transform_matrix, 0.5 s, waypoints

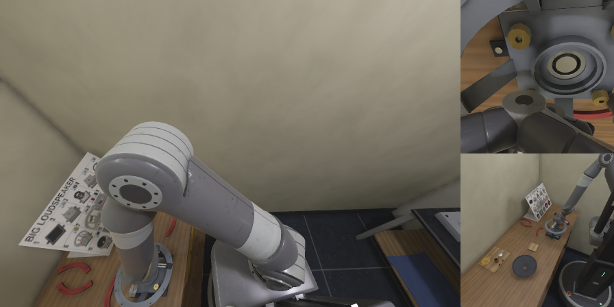R 166 479 69, 16 35 -92, -95 31 -5, 37, tips 0 30 123, 30 -53 61, 0 90 176, -30 -55 58. Base. Camera 15 141 864, 64 -13 -75, -20 -98 0
matrix: -0.269 -0.950 0.158 0.166 -0.883 0.309 0.352 0.479 -0.384 -0.045 -0.922 0.069; gripper: 0.037; thumb: 0.000 0.030 0.123; index: 0.030 -0.053 0.061; middle: 0.000 0.090 0.176; ring: -0.030 -0.055 0.058
base: 0.000 0.000 0.000

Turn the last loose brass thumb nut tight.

matrix: -0.294 -0.939 0.179 0.148 -0.872 0.340 0.351 0.460 -0.390 -0.053 -0.919 0.086; gripper: 0.016; thumb: 0.000 0.029 0.121; index: 0.030 -0.052 0.060; middle: 0.000 0.069 0.182; ring: -0.030 -0.054 0.058
base: 0.000 0.000 -0.002
